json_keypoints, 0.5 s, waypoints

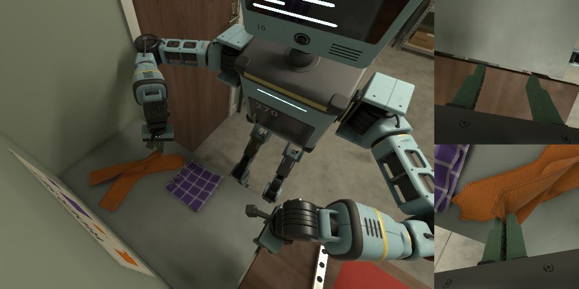R 426 -339 912, 9 -9 -99, 69 -72 12, 3. L 482 156 968, 0 -21 -98, -100 -1 1, 53. Base. Camera 694 129 1617, -48 -34 -81, -59 81 2
{"right": {"points": [415.9, -327.6, 1031.3, 418.1, -330.2, 910.7, 434.1, -346.9, 913.6]}, "left": {"points": [482.4, 180.6, 1085.6, 445.2, 155.7, 968.4, 518.5, 156.4, 967.9]}, "base": [0.0, 0.0, 0.000]}

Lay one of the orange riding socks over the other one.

{"right": {"points": [376.2, -289.5, 966.8, 374.8, -288.0, 846.3, 390.4, -304.1, 848.0]}, "left": {"points": [482.7, 180.1, 1086.0, 445.5, 155.2, 968.7, 518.8, 155.9, 968.2]}, "base": [0.2, 0.1, 0.000]}
